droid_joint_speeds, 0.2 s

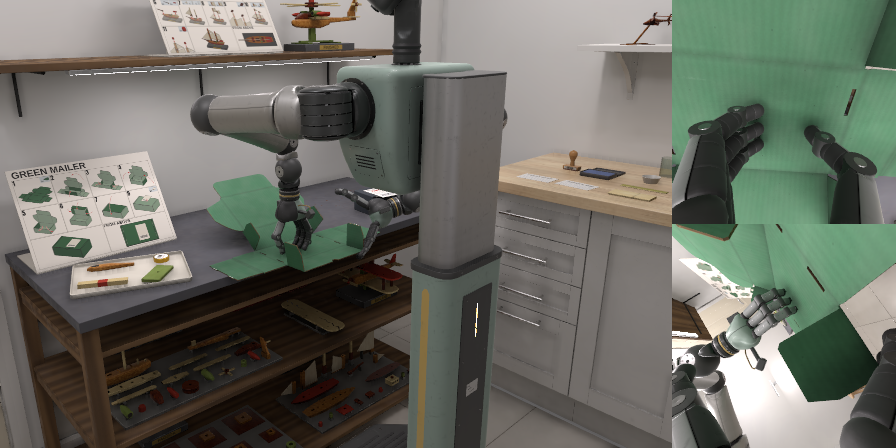R joints 51 71 -120 124 27 12 -116, 357 -102 876, 43 87 -24, -47 -1 -88, 126, tips 0 -102 125, 23 102 129, 0 102 128, -23 101 130. L joints 87 15 -111 101 -69 -7 85, 447 35 820, 0 0 -100, 0 100 0, 46, tips 0 33 145, 23 -31 146, 0 -31 146, -23 -31 146. Torso joints 749. Base. Camera -847 1070 1423, 69 -65 -31, -69 -73 -1

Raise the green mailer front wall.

[0.15, 0.05, 0.12, 0.15, -0.29, -0.33, 0.62, 0.00, 0.000, 0.000, 0.000, 0.000, 0.000, 0.000, 0.000, 0.000, 0.000, 0.000, 0.000, 0.000, 0.00, 0.01, 0.00, 0.00, 0.00, 0.00, -0.01, 0.62, 0.000, 0.000, 0.000, 0.000, 0.000, 0.000, 0.000, 0.000, 0.000, 0.000, 0.000, 0.000, 0.000, 0.000, 0.000, 0.00]
